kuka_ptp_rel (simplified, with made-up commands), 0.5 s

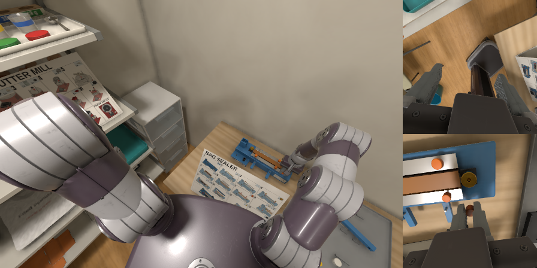R joints 25 51 23 84 -1 22 -1, 440 -368 109, -1 -1 -100, -39 -92 1, 15. L joints 63 -15 23 122 0 49 -35, 172 410 391, 0 1 -100, 48 -88 -1, 94. Torso joints 796. Base. Camera 14 16 904, 59 13 -80, 22 -97 0

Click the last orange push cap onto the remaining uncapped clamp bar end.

R: PTP_REL {A1 -13.58, A2 13.01, A3 -9.52, A4 -19.10, A5 -0.09, A6 15.93, A7 16.10}
R: GRIP(0.0)
